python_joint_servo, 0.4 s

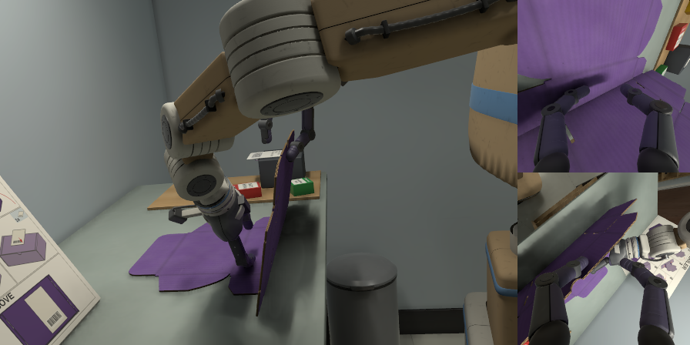R joints 107 9 -93 102 -53 -6 120, 405 75 199, 26 56 -78, 33 71 62, 48, tips 0 -32 146, 0 33 147. L joints 86 27 -109 73 -33 28 -110, 477 84 35, 1 -69 -73, 24 -71 67, 46, tips 0 33 146, 0 -29 146. Torso joints 443. Base. Camera 175 809 344, 34 -91 -24, -94 -32 -11
right.servo_j([1.860, 0.153, -1.623, 1.782, -0.922, -0.099, 2.102])
right.gripper.move(0.048)
right.move_thumb(0.000, -0.032, 0.146)
right.move_index(0.000, 0.033, 0.147)
left.servo_j([1.505, 0.471, -1.896, 1.274, -0.573, 0.490, -1.913])
left.gripper.move(0.046)
left.move_thumb(0.000, 0.033, 0.146)
left.move_index(0.000, -0.029, 0.146)
torso.move(0.443)
base.move(0.000, 0.000, 0.000)

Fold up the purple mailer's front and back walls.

right.servo_j([1.794, 0.156, -1.669, 2.141, -0.955, -0.375, 2.353])
right.gripper.move(0.050)
right.move_thumb(0.000, -0.033, 0.146)
left.servo_j([1.585, 0.463, -1.938, 1.585, -0.620, 0.014, -1.873])
left.gripper.move(0.085)
left.move_thumb(0.000, 0.038, 0.146)
left.move_index(0.000, -0.067, 0.144)
